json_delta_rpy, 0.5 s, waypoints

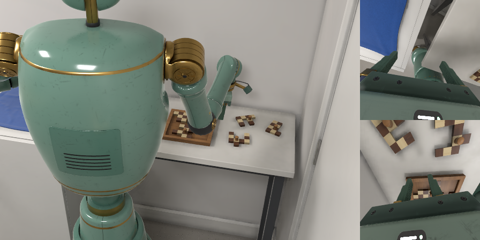R 430 -386 60, 1 7 -100, -100 0 -1, 40. L 366 185 73, 0 0 -100, 0 -100 0, 110. Base. Camera -1075 -247 1119, 81 1 -59, 3 -100 3

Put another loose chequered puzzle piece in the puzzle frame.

{"right": {"position": {"x": 32.6, "y": -122.2, "z": -2.5}, "rotation": {"roll": -3.8, "pitch": 0.5, "yaw": -29.8}}, "left": {"position": {"x": 0.0, "y": 0.1, "z": -0.1}}}
